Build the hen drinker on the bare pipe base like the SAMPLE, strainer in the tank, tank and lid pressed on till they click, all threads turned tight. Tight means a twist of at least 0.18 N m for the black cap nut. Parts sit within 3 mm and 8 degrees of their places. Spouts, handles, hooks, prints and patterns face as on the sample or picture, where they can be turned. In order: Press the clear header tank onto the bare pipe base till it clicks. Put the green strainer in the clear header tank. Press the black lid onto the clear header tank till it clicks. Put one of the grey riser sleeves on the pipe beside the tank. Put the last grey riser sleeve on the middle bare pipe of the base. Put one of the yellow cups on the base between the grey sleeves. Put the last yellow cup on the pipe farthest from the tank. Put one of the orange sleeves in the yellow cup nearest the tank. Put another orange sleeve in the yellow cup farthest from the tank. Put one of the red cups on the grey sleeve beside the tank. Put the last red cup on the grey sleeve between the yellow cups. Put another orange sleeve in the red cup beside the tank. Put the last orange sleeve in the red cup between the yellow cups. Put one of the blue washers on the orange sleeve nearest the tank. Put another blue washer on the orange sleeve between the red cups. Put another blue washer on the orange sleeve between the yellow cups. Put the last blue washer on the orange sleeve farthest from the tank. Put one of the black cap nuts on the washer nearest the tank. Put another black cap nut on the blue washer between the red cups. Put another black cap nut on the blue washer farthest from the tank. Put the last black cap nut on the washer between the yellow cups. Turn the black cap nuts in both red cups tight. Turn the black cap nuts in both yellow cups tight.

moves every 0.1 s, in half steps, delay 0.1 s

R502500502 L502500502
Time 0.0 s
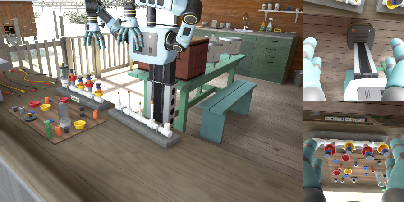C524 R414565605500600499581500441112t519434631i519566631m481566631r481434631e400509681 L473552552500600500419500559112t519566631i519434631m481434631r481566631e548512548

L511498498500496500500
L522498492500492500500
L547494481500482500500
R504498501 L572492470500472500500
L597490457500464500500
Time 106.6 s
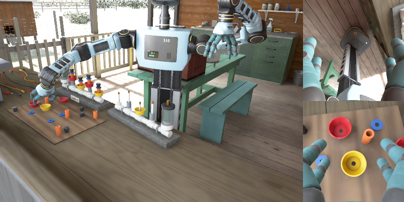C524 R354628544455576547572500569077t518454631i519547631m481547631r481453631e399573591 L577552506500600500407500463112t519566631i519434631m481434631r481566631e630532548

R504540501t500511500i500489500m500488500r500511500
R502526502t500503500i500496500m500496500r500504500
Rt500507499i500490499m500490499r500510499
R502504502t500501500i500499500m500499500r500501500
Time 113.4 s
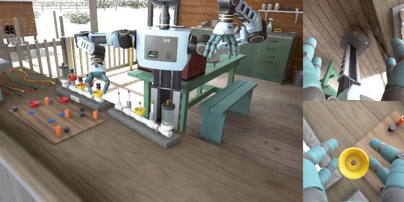C524 R437604520513575436402500480049t518467631i519532631m481533631r481467631e393560623 L577552506500600500407500463112t519566631i519434631m481434631r481566631e630532548

R562484515500446498500
R562484515500446498500
R562484517500446500500
R561484519498446500500e499500473
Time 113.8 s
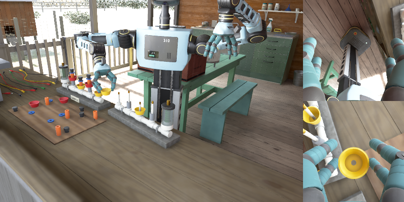C524 R447602522531576442412500453049t518467631i519532631m481533631r481467631e393560621 L577552506500600500407500463112t519566631i519434631m481434631r481566631e630532548

R563484521498446498500e500500471
R561486523500446498500m500496500e498500471
R560488525500446498500r500502499
R560490527500446500500
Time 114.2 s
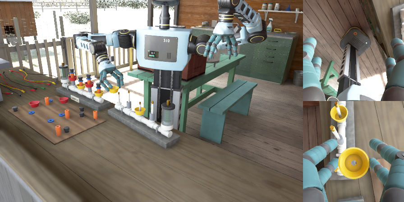C524 R457599525546575453429500429049t518467631i519532631m481533631r481467631e393560617 L577552506500600500407500463112t519566631i519434631m481434631r481566631e630532548

R560490527500446500500
R557494528500448500500
R552500525500452498500m500497499
R542504523500460498500r500503500
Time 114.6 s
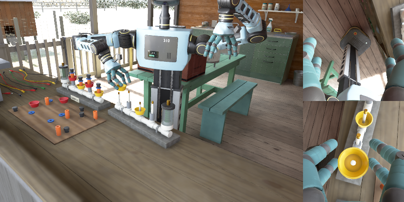C524 R467598530557576469452500412049t518467631i519532631m481533631r481467631e393562611 L577552506500600500407500463112t519566631i519434631m481434631r481566631e630532548

R529508516500470498500
R516510512500480500500
R509508508500488500500
hold
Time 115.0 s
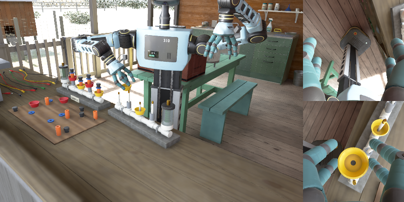C524 R473599533563575481471500404049t518467631i519532631m481532631r481467631e394564606 L577552506500600500407500463112t519566631i519434631m481434631r481566631e630532548

Rm500498500r500504500
R500500502
hold
hold
hold
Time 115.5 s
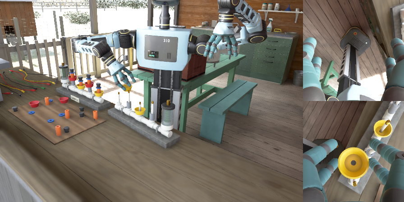C524 R473600533563575482473500404049t518467631i519532631m481533631r481467631e394564605 L577552506500600500407500462112t519566631i519434631m481434631r481566631e630532548

hold
R491500504
R480500508
R465502511
R456502513
R452504515
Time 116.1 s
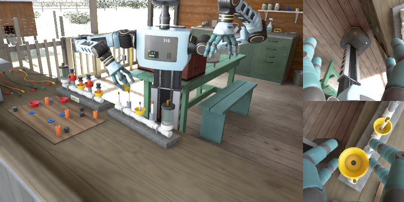C524 R471600533563575482473500404049t518467631i519532631m481533631r481467631e394564607 L577552506500600500407500463112t519566631i519434631m481434631r481566631e630532548

R456506513
R467508511r500503500
R478510508
R487514505
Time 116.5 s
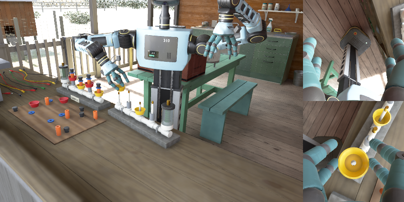C524 R464601535563575482472500404049t518467631i519532631m481533631r481467631e393563613 L577552506500600500407500462112t519566631i519434631m481434631r481566631e630532548

R493516503
R497520504
R500522502
R500528502
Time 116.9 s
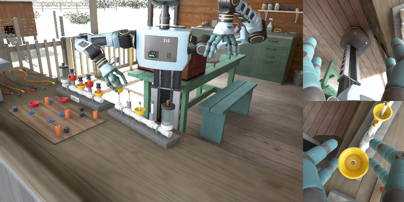C524 R462604536563575482473500404049t518467631i519532631m481533631r481467631e393563614 L577552506500600500407500462112t519566631i519434631m481434631r481566631e630532548

R500536502r500503499
R502548502
R501558504
R500554502
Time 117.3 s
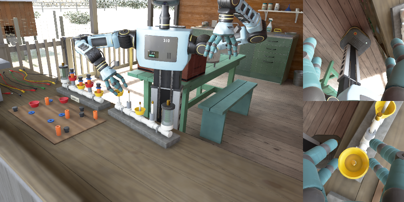C524 R462609535563575482473500404049t518467631i519532631m481533631r481467631e393564614 L577552506500600500407500463112t519566631i519434631m481434631r481566631e630532548

R499544504
R500532502r500502500
R502524502
R500516502
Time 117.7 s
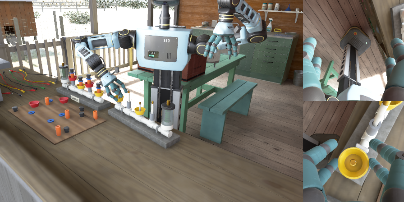C524 R462617536563575482473500404049t518467631i519532631m481533631r481467631e393566614 L577552506500600500407500463112t519566631i519434631m481434631r481566631e630532548

R500512502m500497499
hold
hold
Rm500497500
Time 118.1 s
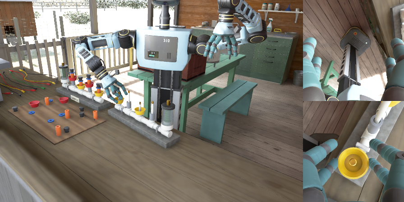C524 R462619535563575482473500404049t518467631i519532631m481533631r481467631e393567614 L577552506500600500407500463112t519566631i519434631m481434631r481566631e630532548

hold
hold
Rt500490500i500510500m500508500r500492500
Rm500510500r500490500
Rm500511500r500490500
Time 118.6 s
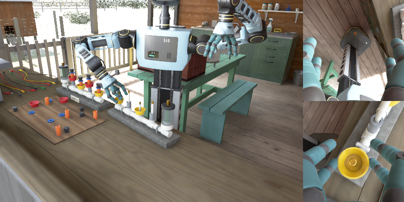C524 R462619535563575482472500404057t518463631i519536631m481535631r481464631e393567614 L577552506500600500407500462112t519566631i519434631m481434631r481566631e630532548

Rm500506500r500495500
Rm500502500
hold
R502492502
R500478502
R494458501500504500500
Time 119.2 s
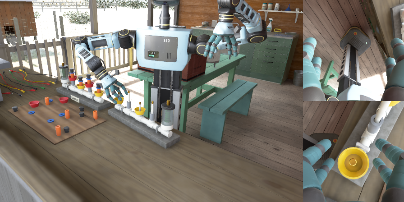C524 R462619536563575482472500404068t518458631i519542631m481542631r481458631e393567614 L577552506500600500407500463112t519566631i519434631m481434631r481566631e630532548

R484434499498510500500
R463422492500526500500
R434422484500546500500
R405440476500568500500
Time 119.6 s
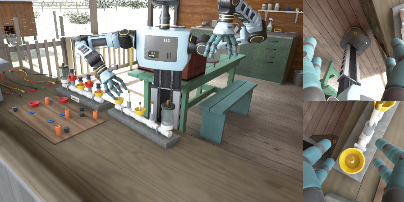C524 R460611535562575479468500405068t518458631i519542631m481542631r481458631e393564616 L577552506500600500407500463112t519566631i519434631m481434631r481566631e630532548

R383464472500586500500
R374486470500596500500
R368502468500602500500
R366514468498606500500
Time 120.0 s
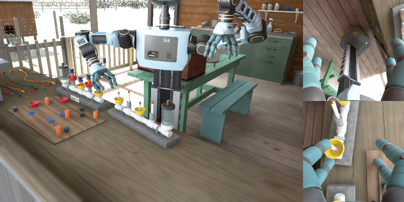C524 R443603530548576456432500426068t518458631i519542631m481542631r481458631e393558627 L577552506500600500407500462112t519566631i519434631m481434631r481566631e630532548

R366518468498606502500
R365524470498606502500
R367528470500606502500
R369536471500606502500
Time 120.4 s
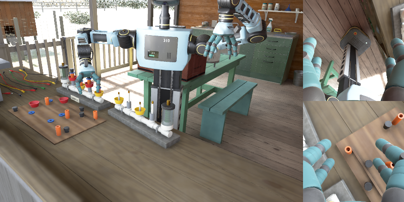C524 R421606524517576437403501475068t518457631i519542631m481542631r481458631e395556633 L577552506500600500407500462112t519566631i519434631m481434631r481566631e630532548

R373548471499604504500
R391558475497592504500
R416564482497574504500
R445562491497552504500e495524454
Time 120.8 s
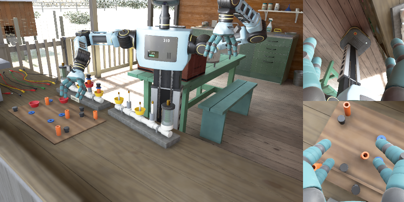C524 R400613519482576438404501529068t518457631i519542631m481542631r481458631e394559627 L577552506500600500407500463112t519566631i519434631m481434631r481566631e630532548

R470552496500532502500e498516463
R486536499500518502500e499510475
Re501512486
hold
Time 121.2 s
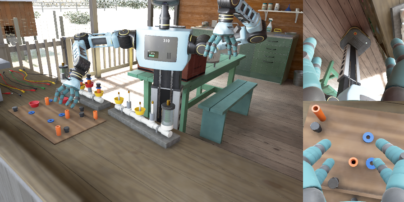C524 R393622517468576443414501550068t518457631i519542631m481542631r481458631e393563621 L577552506500600500407500462112t519566631i519434631m481434631r481566631e630533548

hold
hold
hold
hold
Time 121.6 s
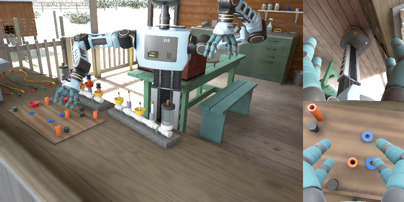C524 R393623517467576444414501552068t518457631i519542631m481542631r481458631e393564621 L577552506500600500407500462112t519566631i519434631m481434631r481566631e630532548

R502520500t500512500i500488500m500488500r500512500
R502538500
R502548498t500512500i500488500m500488500r500512500
R502542500t500512500i500488500m500488500r500512500
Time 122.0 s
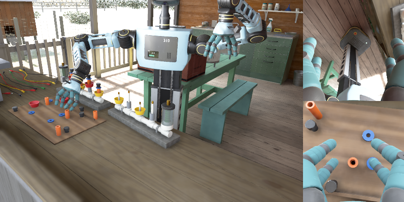C524 R393626517466576444414500552049t518467631i519533631m481534631r481466631e393564620 L577552506500600500407500462112t519566631i519434631m481434631r481566631e630532548

R504526501t500512500i500488500m500488500r500512500
Rt500512500i500488500m500488500r500512500
R502504502t500503499i500496499m500496499r500504499
Rt500506498i500491498m500491498r500509498
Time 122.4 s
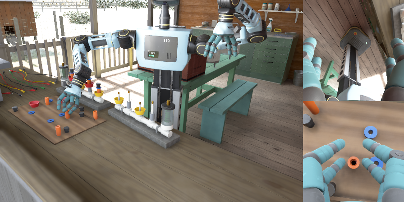C524 R393631517467576444414501552023t518481631i519521631m481521631r481479631e393566619 L577552506500600500407500463112t519566631i519434631m481434631r481566631e630532548

Rt500502500i500498500m500498500r500502500
Rt500506499i500493498m500493498r500508498
Rt500508497i500489496m500489496r500512496
Rt500509496i500486494m500486494r500515494
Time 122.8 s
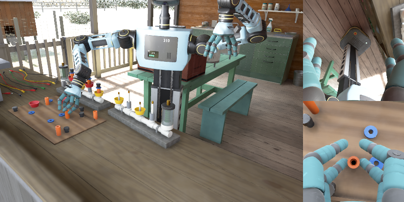C524 R393631517467576444414501552014t518485630i519515630m481517630r481483630e393566619 L577552506500600500407500463112t519566631i519434631m481434631r481566631e630532548

Ri500490496m500487495r500513495
R500496502t500503499i500495498
R500490502t500492504i500510505m500500502r500499501
R500482502
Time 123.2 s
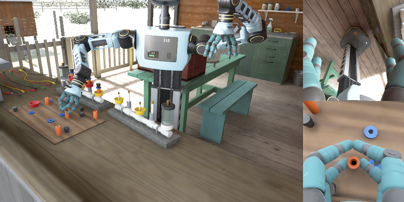C524 R393631517467576444414501552000t518491628i519507627m481516630r481484630e393566619 L577552506500600500407500463112t519566631i519434631m481434631r481566631e630532548

R502470502r500499501
R502462502r500501501
R502464500
R502470500
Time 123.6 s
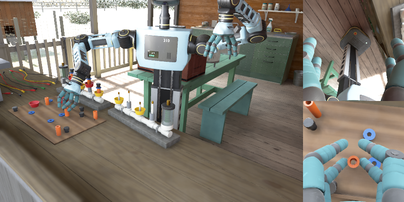C524 R393626517466576444414501552015t518484631i519515631m481517632r481482632e393565620 L577552506500600500407500463112t519566631i519434631m481434631r481566631e630532548

R500480500m500498500r500502500
hold
Rm500498499r500502499
hold
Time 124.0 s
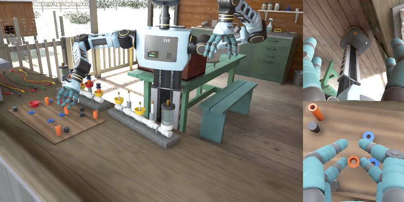C524 R393623516467576444414501552015t518484631i519515631m481517632r481483632e393564620 L577552506500600500407500462112t519566631i519434631m481434631r481566631e630532548

Rm500497499r500503499
Rm500497499r500503499
R504498503
R515494499500498500500
R529488496500496500500r500503498
R555480489500490500500m500497498
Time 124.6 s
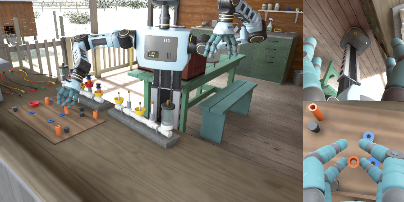C524 R393623517467576444414501552015t518484631i519515631m481517632r481483632e393564620 L577552506500600500407500463112t519566631i519434631m481434631r481566631e630532548

R581472484500486500500r500503498
R605464479500482500500r500504499e500504461
R622458474500480500500
R630454472500480500500
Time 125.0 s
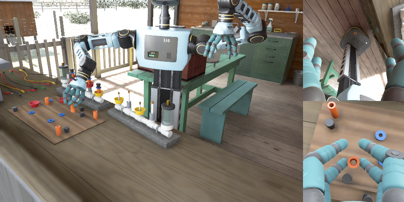C524 R406619514471576441411500545015t518484631i519515631m481517631r481483631e393565615 L577552506500600500407500463112t519566631i519434631m481434631r481566631e630532548

R635454471500480500500m500496499
R634454473500478500500
R634452473500478500500
R634452473500478500500
